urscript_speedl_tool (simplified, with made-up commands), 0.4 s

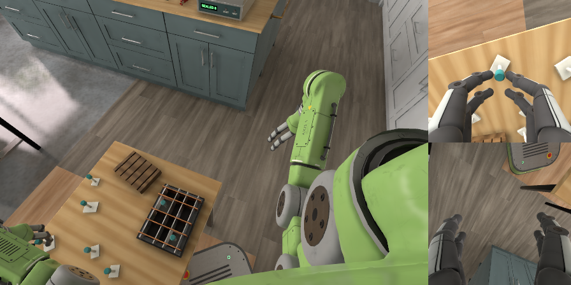R 277 619 398, 0 100 0, -99 0 -14, 126, tips 18 -74 147, 18 74 147, -18 74 147, -18 -74 147. L -589 773 82, 0 100 0, 63 0 78, 20, tips 18 17 147, 18 -19 146, -18 -19 147, -18 18 147. Base. Camera 1592, 0 84 54, 100 0 0

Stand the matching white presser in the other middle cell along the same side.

right: speedl(in_tool([0.000, 0.000, 0.000, 0.00, 0.00, 0.00]), a=5)
right: rq_move(0)
right: set_thumb([0.000, 0.000, 0.000])
right: set_index([0.000, 0.000, 0.000])
right: set_middle([0.000, 0.000, 0.000])
right: set_ring([0.000, 0.000, 0.000])
left: speedl(in_tool([0.000, 0.000, 0.002, 0.00, 0.00, 0.00]), a=5)
left: rq_move(255)
left: set_thumb([0.000, -0.015, -0.007])
left: set_index([0.000, 0.017, -0.007])
left: set_middle([0.000, 0.017, -0.007])
left: set_ring([0.000, -0.018, -0.007])
set_base([0.000, 0.000, 0.000])
